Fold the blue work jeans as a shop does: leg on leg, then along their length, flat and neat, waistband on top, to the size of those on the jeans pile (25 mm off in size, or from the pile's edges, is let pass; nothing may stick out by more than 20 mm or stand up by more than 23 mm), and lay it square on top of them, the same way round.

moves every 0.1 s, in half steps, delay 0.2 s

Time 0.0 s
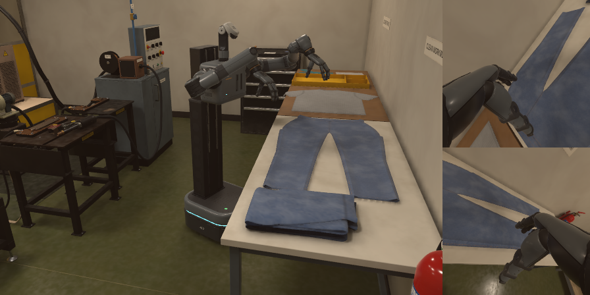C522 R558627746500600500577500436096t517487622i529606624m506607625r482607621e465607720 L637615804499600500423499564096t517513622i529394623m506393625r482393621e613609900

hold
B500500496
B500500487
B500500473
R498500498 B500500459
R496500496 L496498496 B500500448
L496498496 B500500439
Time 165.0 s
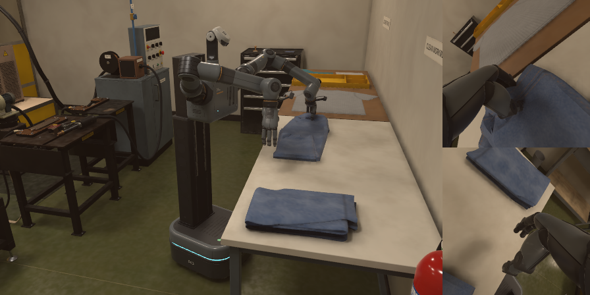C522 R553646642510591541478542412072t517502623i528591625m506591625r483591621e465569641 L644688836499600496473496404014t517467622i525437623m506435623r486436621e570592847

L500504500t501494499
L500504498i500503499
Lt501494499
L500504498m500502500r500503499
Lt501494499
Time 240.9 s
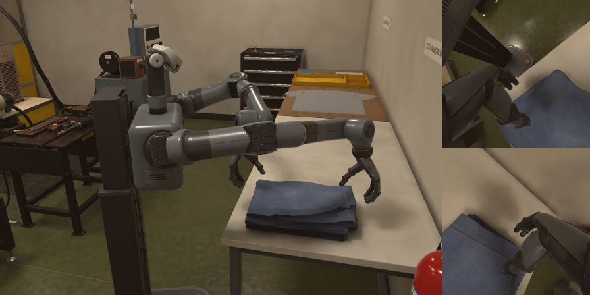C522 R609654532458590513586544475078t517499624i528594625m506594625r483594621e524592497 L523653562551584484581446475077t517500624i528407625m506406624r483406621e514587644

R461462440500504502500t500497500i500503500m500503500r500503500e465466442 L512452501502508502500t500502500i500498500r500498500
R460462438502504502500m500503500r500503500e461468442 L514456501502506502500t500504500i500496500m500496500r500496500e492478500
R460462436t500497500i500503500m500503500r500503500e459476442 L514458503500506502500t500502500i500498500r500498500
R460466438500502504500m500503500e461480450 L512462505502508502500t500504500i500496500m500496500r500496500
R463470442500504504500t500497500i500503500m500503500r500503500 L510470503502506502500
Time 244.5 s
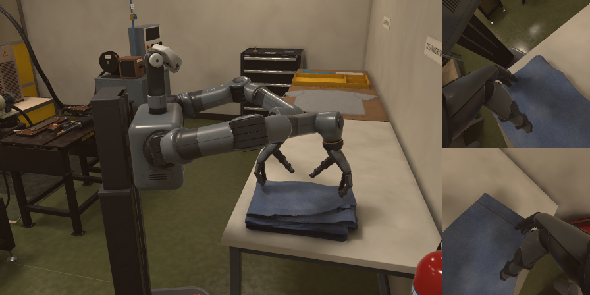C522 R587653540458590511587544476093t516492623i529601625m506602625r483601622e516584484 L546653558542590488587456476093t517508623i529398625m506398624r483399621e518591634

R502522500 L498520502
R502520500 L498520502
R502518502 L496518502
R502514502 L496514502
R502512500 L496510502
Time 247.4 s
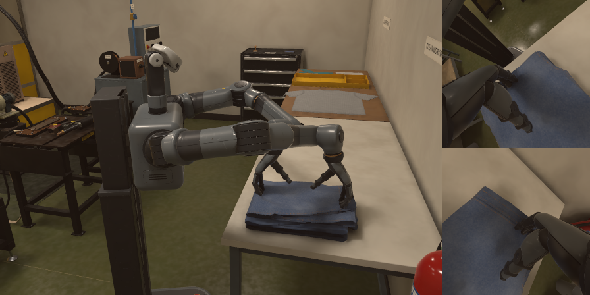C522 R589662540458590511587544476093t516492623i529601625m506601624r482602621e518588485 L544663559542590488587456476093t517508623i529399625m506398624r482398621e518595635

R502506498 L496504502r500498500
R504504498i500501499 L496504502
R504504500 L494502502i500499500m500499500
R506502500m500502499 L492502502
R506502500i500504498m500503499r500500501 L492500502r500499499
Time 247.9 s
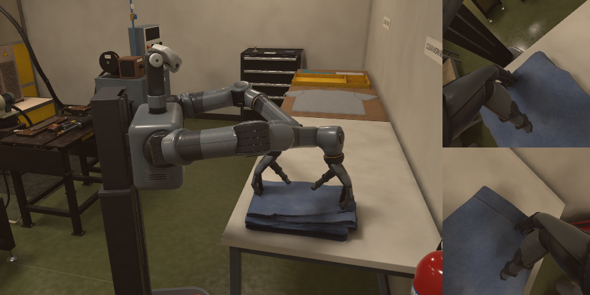C522 R589663539458590511587544476092t516492623i528600626m506601625r482602621e518589485 L543664559542590488587456476093t517508623i529399625m506399625r482398621e518596636

R506502498i501505497 L492500504
L492502504
R504502500i501505497m500504500 L492502502
R504502500i501505498 L494500502
Rm500504499r500501499
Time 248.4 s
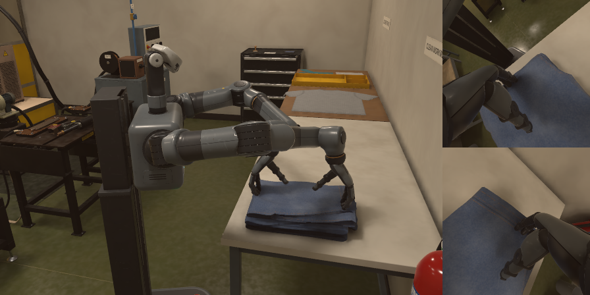C522 R591663539458590511587544476092t516492623i529601624m506601625r483601622e518589486 L541664560542590488587456476093t517508623i529398625m506398625r482398621e518595637

hold
Ri500503500 Lm500499500r500501501
hold
hold
hold
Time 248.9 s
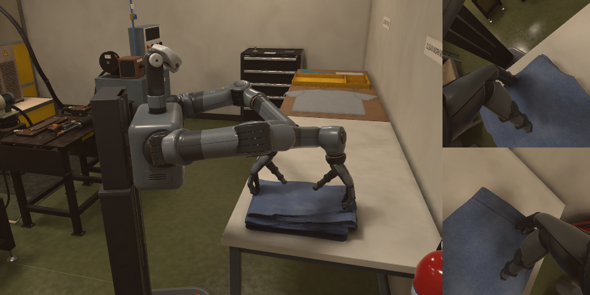C522 R591663539458590511587544476093t516492623i529602624m506602624r482602621e519589486 L540664560542590488587456476093t517508623i529398625m506398625r482398621e518595637

Ri500503500m500503500 L502502498i500500499
R502502498
L502502498
hold
Rm500503500 Li500500501
Ri500502499
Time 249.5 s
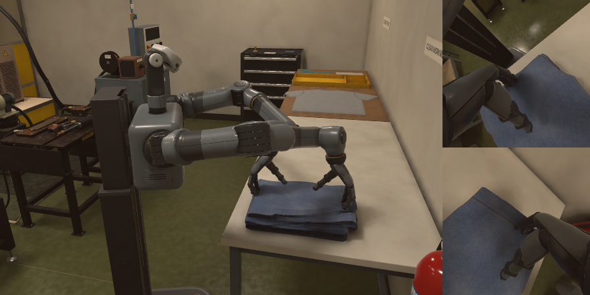C522 R591663539458590511587544476094t516492623i529602625m506602624r482602621e518589486 L540664560542590488587456476093t517508623i529398624m506398625r482398621e518595637

L500502500
Rm500502500 L498502500i500501500
L496502502
L494502502
L494504502
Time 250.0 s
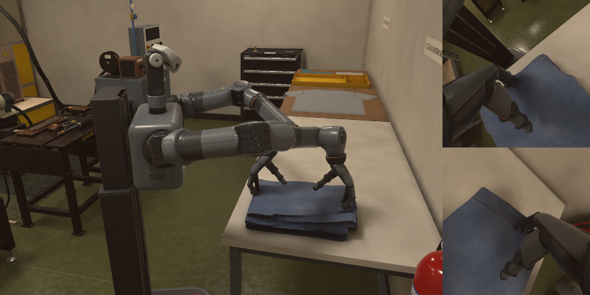C522 R591663539458590511587544476093t516492623i529602625m506602625r482602621e518589486 L540664560542590488587456476093t517508623i529399625m506398625r482398621e518595637

L496502502
R502500498 L498498502
R502494498 L498492500i500499500
R500486498 L498486500
R500478500i500502500 L500478500
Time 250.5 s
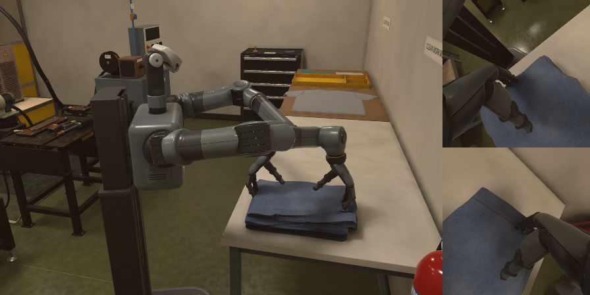C522 R591663539458590511587544476093t516492623i529602625m506602625r482602621e518589486 L538664561542590488587456476093t517508623i529399625m506398625r482398621e518595638

R500472500 L500472500m500501500
R500470500i500498501e494482502 L500470500
R498470496m500499500 L496470500
R499470488500502500500m500498500 L494470498500502498500
R500470474500504502500i500499500 L490468491500504498500
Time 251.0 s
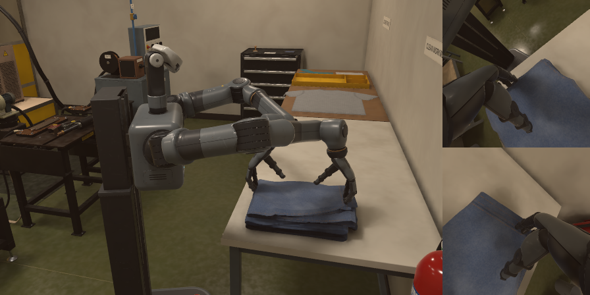C522 R591656539458590512587544476095t516492623i529602625m506604624r482602621e517586485 L538656561542590488587456476093t517508623i529398625m506398625r482398621e517592638

R498468460500504502500 L487466487500504498500
R499466448502504502500 L483466483500504498500
R497466440502504502500 L479464479
R498468432500504502500 L477464479500504500500
R498468428e476488473 L477466477500504498500
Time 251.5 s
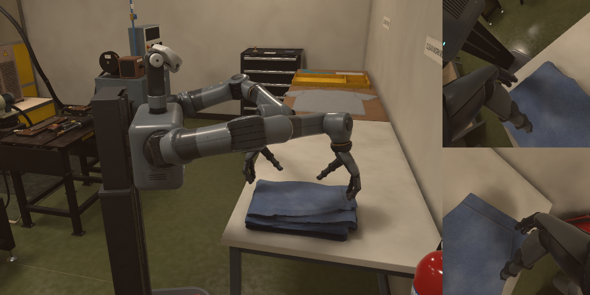C522 R591647527457589514585545473093t516492623i529601625m506602624r482602621e513583479 L534647557543589486585454474093t517508623i529398625m506398625r482398621e516587636

R500468428500504502500 L475466477500504498500
R498470430 L475468479500504498500
R498476436500504502500 L479472481498504498500
R499480444500504502500 L483476481498504500500
R500486462 L489484487
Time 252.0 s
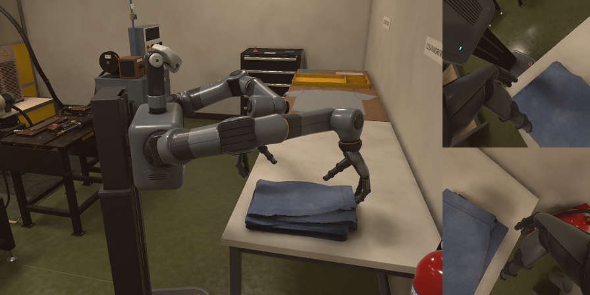C522 R590639508456589516584546471093t516492623i529601625m506602624r482602621e507582472 L528638551545588484583453470093t517508623i529398625m506398625r482398621e516583632

R501494482 L494494496500502500500
R500500498
hold
hold
hold
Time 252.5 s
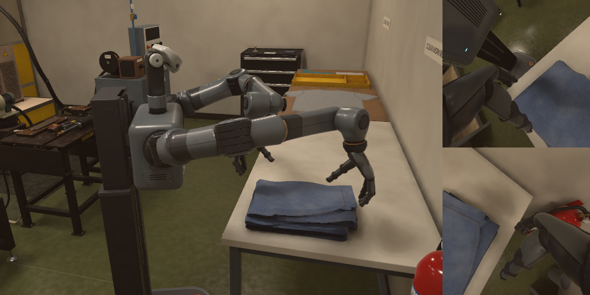C522 R590637503456588516583547470093t516492623i529601625m506602624r482602621e505582471 L526636549544588483583453469093t517508623i529398625m506398625r482398621e515582630

hold
R498500498500502500500 L498498498
hold
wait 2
R490498497t500499500 L499498512500512498500m500499500
R480496495i500501500 L497498524498524498500t500501500r500499500
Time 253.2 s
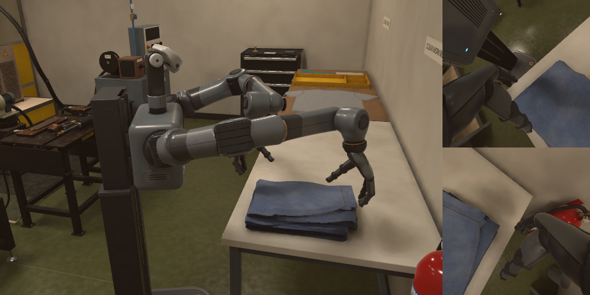C522 R590638503456588516583547469093t516492623i529601625m506602624r482602621e505582471 L526636549544588483583453469093t517508623i529398625m506398625r482398621e515582630

R472492492500502500500 L494496534498528500500
R468492492m500501500r500501500 L494494536498528500500i500499500m500499500
R467492490500502500500e471490480 L494494540498528498500
R465492488t500499500i500501500r500501500 L494496542498528498500t500501500m500499500r500499500
R461492488500502500500 L491494544498528500500
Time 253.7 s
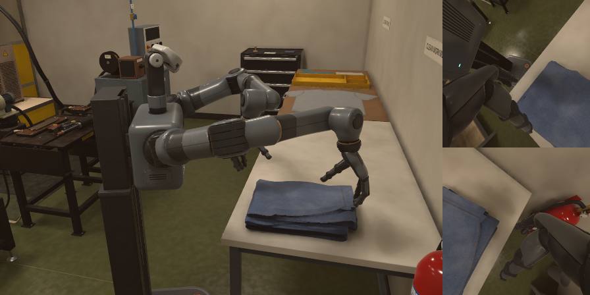C522 R584636501456588517582547468095t516491623i529602625m506603624r482603621e499580466 L525635556540587472573451453095t516509623i529397625m506397625r482397621e514582640

R457492485t501499500m500501500r500501500 L491494548498530500500i500498500m500499500
R457492485500502500500 L493494550498530498500
R457492487500502502500t500499500m500501500r500501500 L493494552500528498500t501501500m500499500r500499500e477498553
R455490485500502502500 L493492552500526500500
R453490485i500502499m500501500r500501500 L491492552498528500500t500501500i500499500
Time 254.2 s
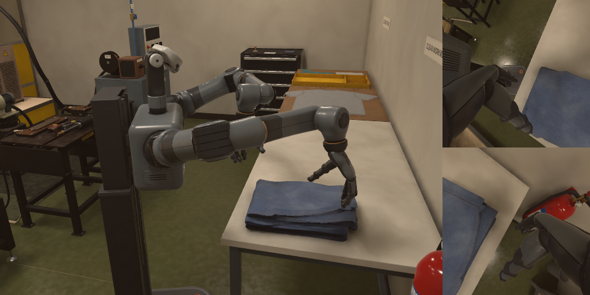C522 R573634498457589518582546467096t517490623i529602625m506604625r482604621e489580459 L523634568532586460557448436096t516510623i529397624m506396625r482396621e509583654

R453490485500502500500 L491494552498528498500
R453490485t500499500i500503499m500501500 L493492552498528498500t500501500m500499500r500499500
R455492485500502502500 L493494550498528500500
R457492485500502502500m500501500r500501500 L493494548498528500500i500499500m500499500
R459492486 L493494546500528498500
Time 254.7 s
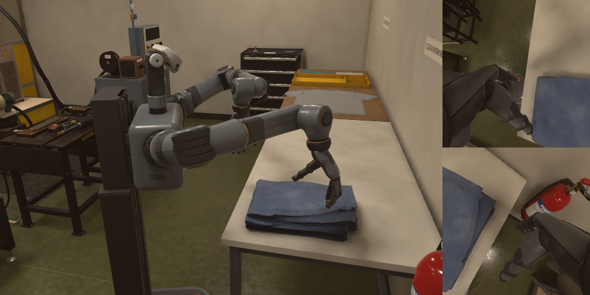C522 R560632494457589518581546465096t517489623i529602625m506605625r482605621e477581453 L520631582522584451537446424096t517511622i529396624m506395625r482395621e500585670

R459492486500502500500t500499500i500502499m500501500 L493494546500528498500m500499500r500499500
R461492488 L494494542498528500500
R463492488500502502500 L494494538498528500500t500501500m500499500
R469494488500502502500i500504499m500501500r500501500 L496494536498528498500
R473496490500502500500t500499500 L498496532498528498500i500498499m500499500r500499500
